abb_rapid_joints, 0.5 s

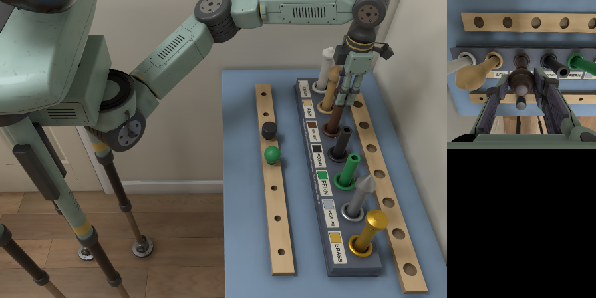R joints -49 110 81 71 74 105 -26, 798 115 199, 0 0 -100, 0 -100 0, 43. Torso joints 618. Base. Camera 475 -631 901, 1 62 -78, 100 -1 0
MoveAbsJ [-49.3,109.7,80.5,70.9,73.8,105.0,-25.6], vmax, fine, tool0;
g_MoveTo 42.7;
Set_torso [617.9];
Set_base [0.0,0.0,0.0];

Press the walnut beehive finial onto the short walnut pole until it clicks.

MoveAbsJ [-49.4,108.8,81.1,71.9,74.4,103.9,-26.0], vmax, fine, tool0;
g_MoveTo 31.0;
Set_base [0.1,0.0,0.0];
